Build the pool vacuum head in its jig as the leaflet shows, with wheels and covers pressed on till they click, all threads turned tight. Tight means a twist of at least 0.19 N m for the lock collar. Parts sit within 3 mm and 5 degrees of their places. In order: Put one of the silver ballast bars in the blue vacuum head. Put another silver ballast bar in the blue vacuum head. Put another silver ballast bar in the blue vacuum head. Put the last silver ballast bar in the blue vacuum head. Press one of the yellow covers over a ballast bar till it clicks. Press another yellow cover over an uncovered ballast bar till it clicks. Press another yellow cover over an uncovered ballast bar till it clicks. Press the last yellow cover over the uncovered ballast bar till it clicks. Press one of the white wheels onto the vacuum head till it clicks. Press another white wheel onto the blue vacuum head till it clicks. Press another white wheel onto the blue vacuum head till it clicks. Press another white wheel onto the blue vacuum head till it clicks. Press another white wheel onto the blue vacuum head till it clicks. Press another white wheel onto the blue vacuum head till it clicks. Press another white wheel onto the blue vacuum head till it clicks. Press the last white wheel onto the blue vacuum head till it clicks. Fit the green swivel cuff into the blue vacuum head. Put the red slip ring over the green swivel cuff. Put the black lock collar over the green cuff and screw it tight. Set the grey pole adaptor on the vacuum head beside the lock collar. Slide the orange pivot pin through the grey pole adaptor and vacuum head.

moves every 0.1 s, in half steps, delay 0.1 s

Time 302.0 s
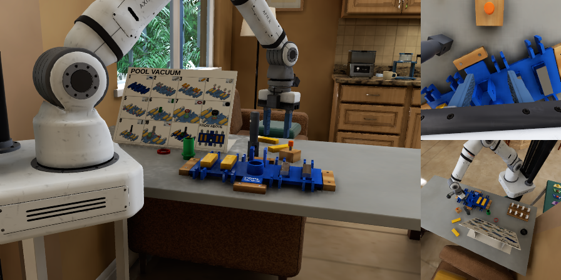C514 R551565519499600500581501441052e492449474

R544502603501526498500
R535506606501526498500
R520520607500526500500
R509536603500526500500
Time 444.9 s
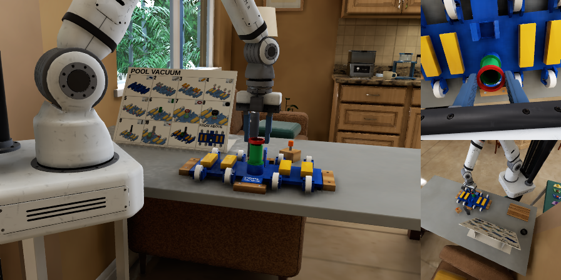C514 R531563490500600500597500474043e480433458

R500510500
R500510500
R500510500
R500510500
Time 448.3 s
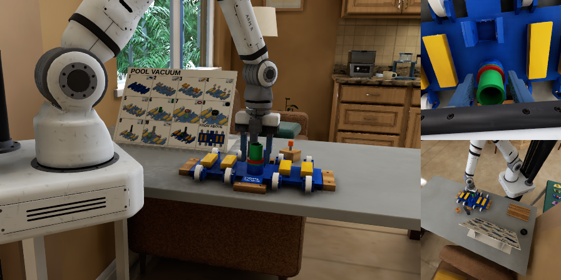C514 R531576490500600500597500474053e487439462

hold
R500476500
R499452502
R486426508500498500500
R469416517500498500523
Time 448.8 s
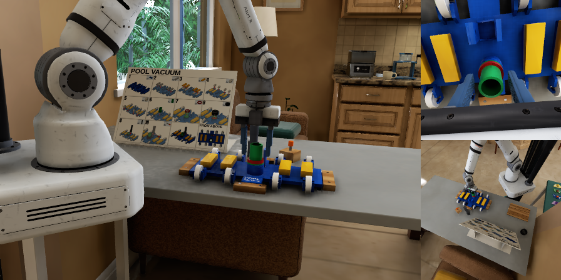C514 R531569490500600500597500474053e485437461

R444430532500496500500
R422456545500494500500
R410484554499492502500
R405502555499492502500
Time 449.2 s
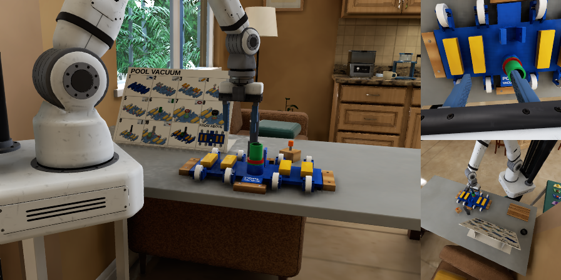C514 R518556498501600500597499478067e471429458

R404512557502492501500
R404514557502492501500
R404516557499492502500
R404516557500492500500
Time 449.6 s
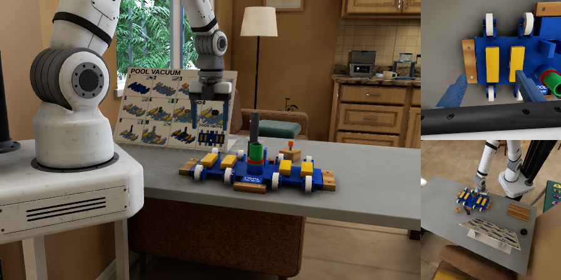C514 R495559511500600499599500484076e460427465

R403516559502492501500
R404514557502494501500
R404514557501494503500
R404514557501492503500
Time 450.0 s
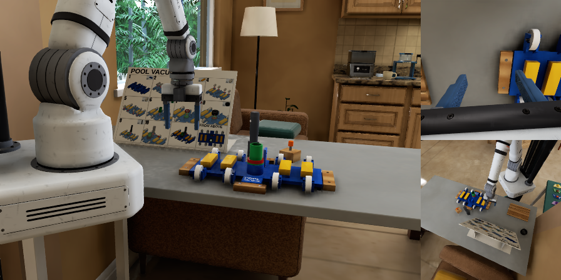C514 R474562523500600500599500489076e452429472

R404516557502492501500
R404514560502492501500
R403516559499492502500
R403516559499492502500
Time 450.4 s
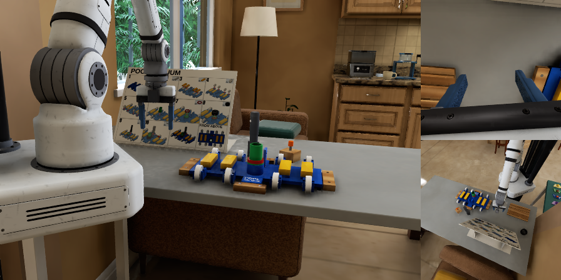C514 R456565534500600500600500494076e446431478

R404516557502492501500
R404514557502492501500
R404514557502492501500
R404516560502494501500
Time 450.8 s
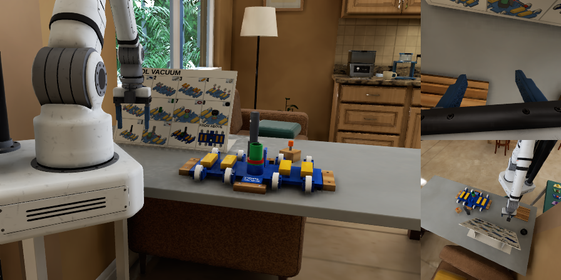C514 R433568547501600500600499501076e433437488

R404516560501494503500
R404514557499492502500
R404514557500492500500
R404514557502492501500
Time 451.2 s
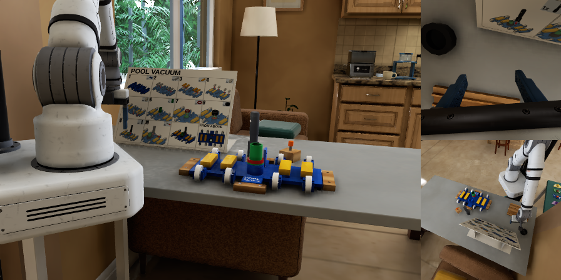C514 R413571560501600500600499506076e422444496

R406516556502492501500
R414520551502494501500
R441522537502496501500
R470520519
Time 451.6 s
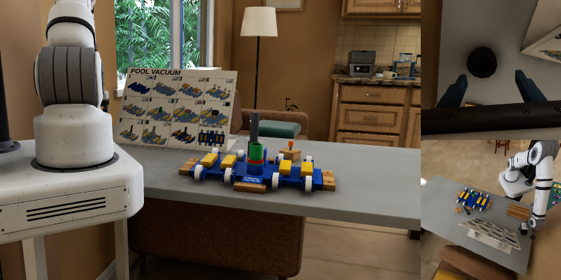C514 R395575570501600500599499510076e413454503

R490512506
R497504501
hold
hold
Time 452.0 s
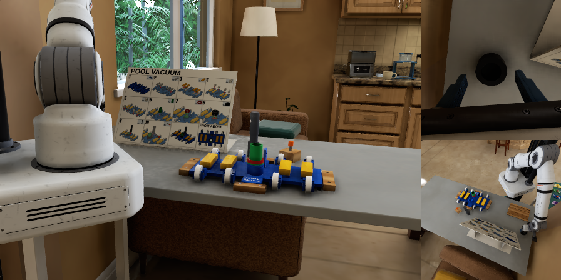C514 R394577571500600501599500511076e412455504

hold
hold
R500510500498492499500
R502522501498484499490
R502538501500486500500
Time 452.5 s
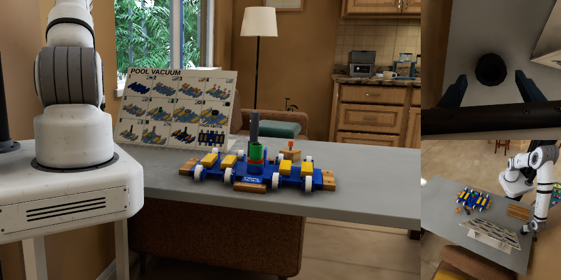C514 R394578570500600500599500515076e412456504

R500546500500492500500
R500538500500496500500
R500522500
R501508498
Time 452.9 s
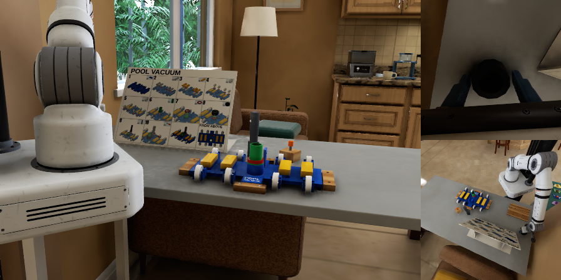C514 R394586571500600500598500520066e411460508

R500502500
hold
R500500500500500500477
hold
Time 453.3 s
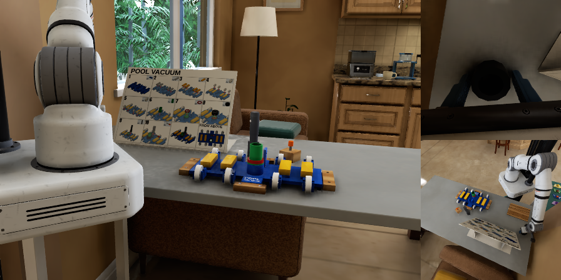C514 R394587571500600500598500520066e411461508

hold
hold
hold
hold
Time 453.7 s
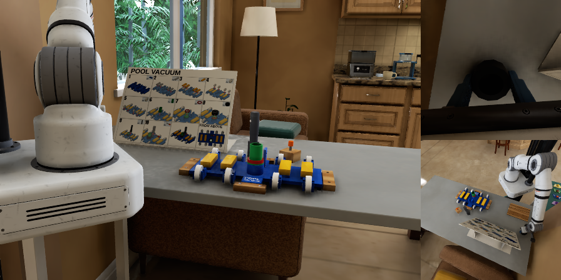C514 R394587571500600500598500520054e411461508

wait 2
R501486498
R508474495500496500500
R536464479500486500500
R567462461500478500500
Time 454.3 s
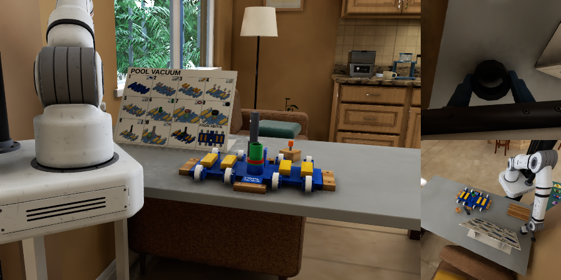C514 R395583570500600500597500523054e412459507

R585466450500472500500
R591474444500470500500
R593480445498468499500
R594480444498468499500
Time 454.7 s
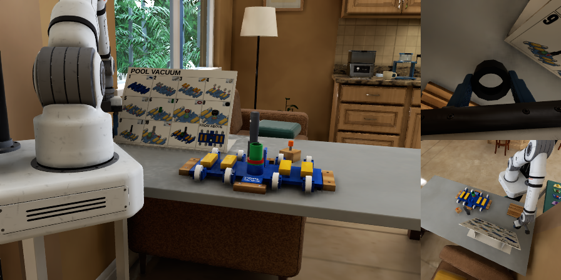C514 R416577558500600500589500545054e424446498

R594480444498470499500
R594480444500470500500
R594480444500468500500
R593482445499468497500
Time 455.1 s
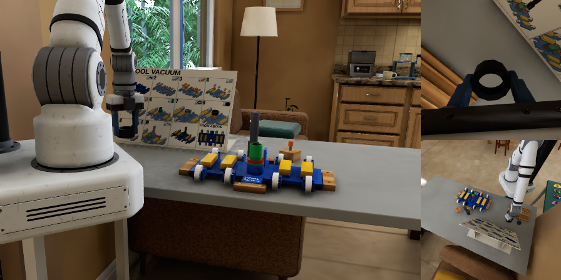C514 R436572546499600500577500564054e435438490

R593482445499468497500
R593480445498468499500
R595480445500468500500
R594482444500468500500
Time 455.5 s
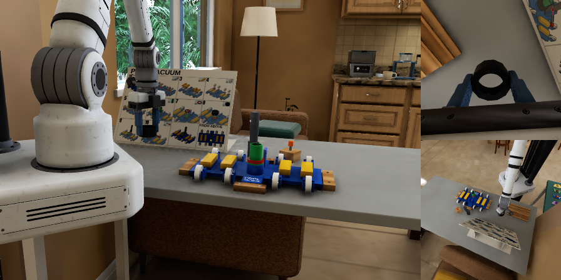C514 R456568534499600500559500581054e445433482

R594482444499470497500
R593480445499470497500
R593480445498468499500
R595480445498468499500
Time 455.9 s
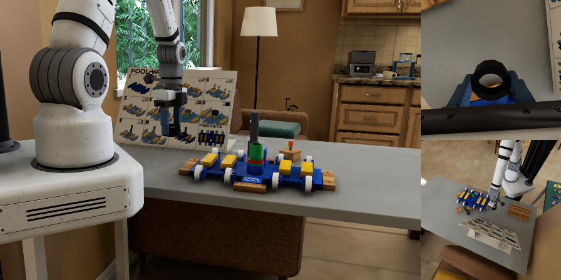C514 R473565524499600500542500591054e452430475

R595482445499468497500
R594482444499468497500
R593480445498468499500
R594480446498468499500
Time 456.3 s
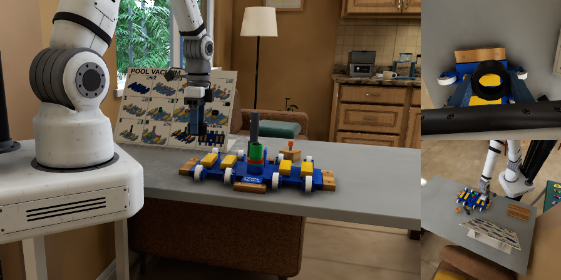C514 R496560511499600500517500599054e462428465

R595482445500468500500
R595482445501470498500
R595484445498470499500
R594488446498468499500
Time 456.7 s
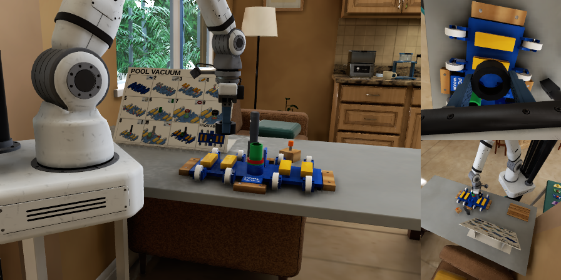C514 R513557500499600501497499600054e467428460

R587504451498470499500
R574518458499476497500
R545524475499484497500
R517522491
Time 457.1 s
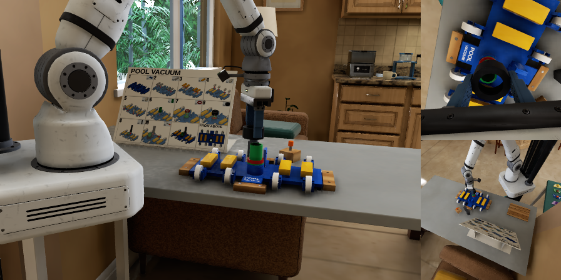C514 R530559491500600500477500597054e476430456

R503514499
hold
hold
hold
hold
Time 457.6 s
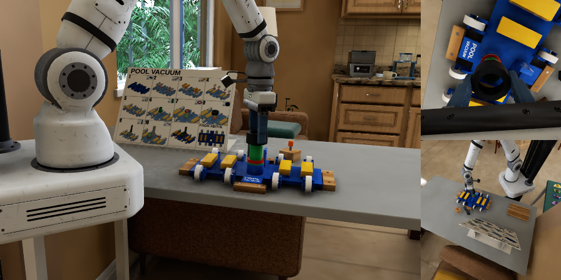C514 R531561490500600500476500597054e479432457

R500504500
R500508500
R499510502
R499510502
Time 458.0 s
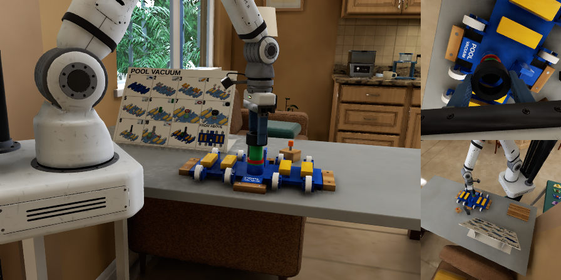C514 R531563490500600500476500597054e480433458

R498510499
R498510499
R500510500
R500512500
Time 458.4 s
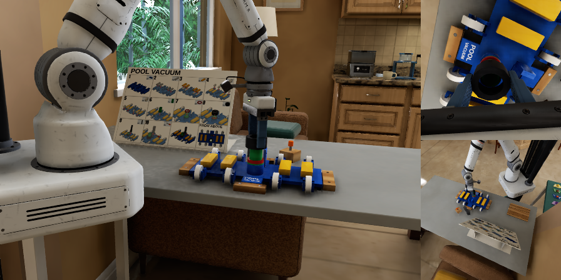C514 R531565490500600500476500597054e481434459

R500512500
R500510500
R500510500
R500510500
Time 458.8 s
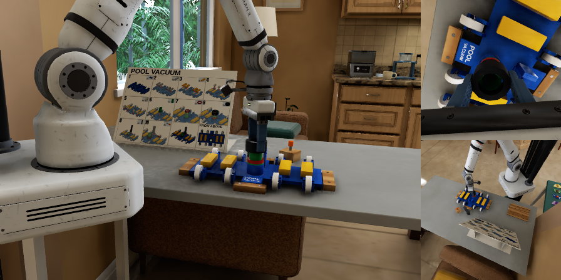C514 R531567490500600500476500597054e482435459

R500510500
R500510500
R500510500
R500510500
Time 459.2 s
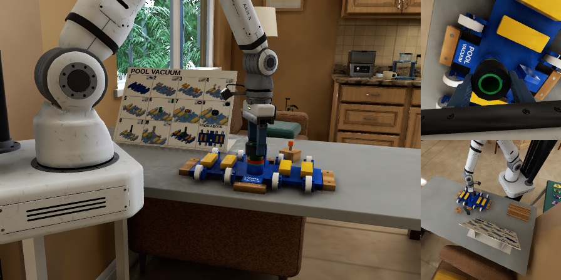C514 R531569490500600500476500597054e484436460

R500510500
R500512500
R498512499
R500510500
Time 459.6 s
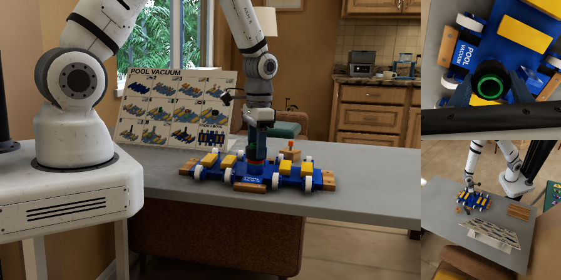C514 R531572490500600500476500597054e485437461

R500510500
R500510500
R500510500
R500510500
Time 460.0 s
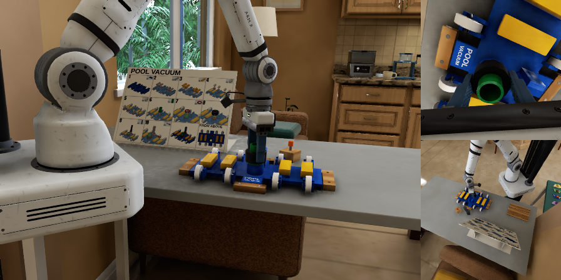C514 R531574490500600500476500597054e486438462

R500510500
R500510500
R500500500
hold
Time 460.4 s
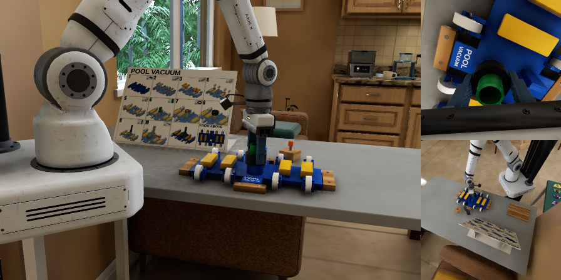C514 R531576490500600499476501597054e487439463

hold
hold
R500498500
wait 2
R499500497
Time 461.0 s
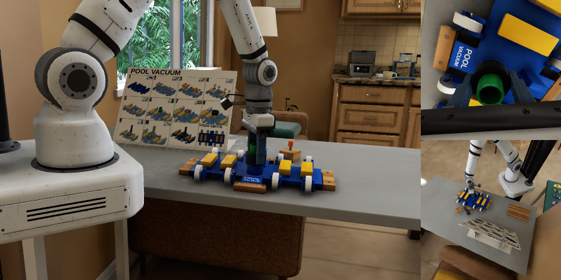C514 R531575490500600500476500597054e487439462

R499502497
hold
R501500498
R501500498
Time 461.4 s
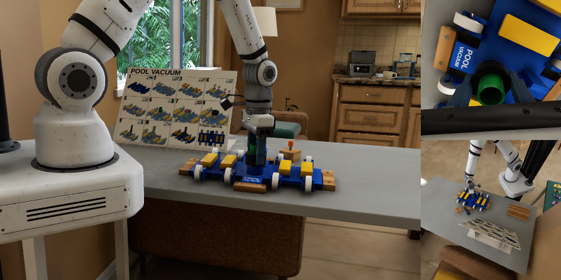C514 R531576490500600500476500597054e487439462

hold
R500502500
R499504502
hold
hold
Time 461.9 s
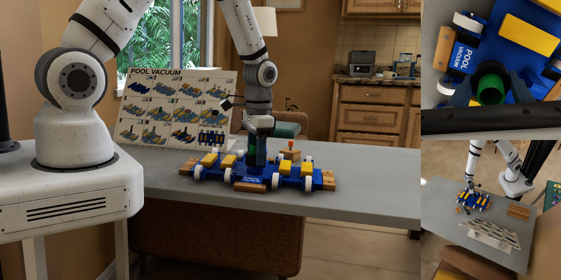C514 R531576490500600500476500597054e488439463

R499502502500546500500
R499502502500590500500
R499502502500608500500
R499502502500610500500
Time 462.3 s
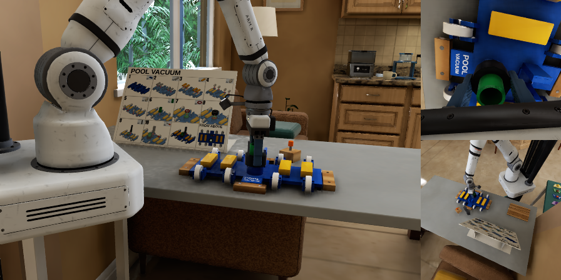C514 R531576490500600500517500599054e488439463

R499502502500612500500
R499502502500612500500
R499502502500612500500
R499502502502612501500
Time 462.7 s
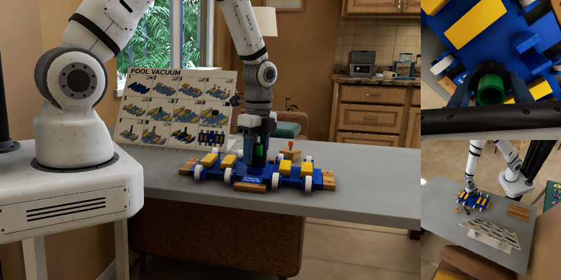C514 R531576490500600500583500556054e488440463

R499502502502612501500
R501502503500612500500
R501502503500612500500
R501502503502612501500
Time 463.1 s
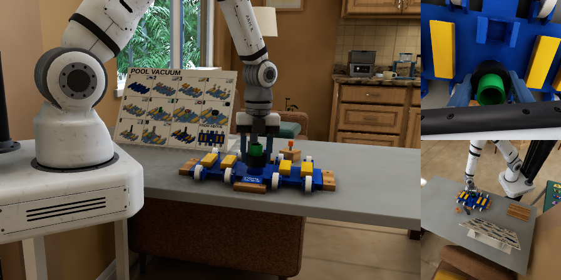C514 R531576490500600499597500478054e488440463

R501502503500612500500
R501502503500612500500
R501502503500612500500
R501502503500610500500
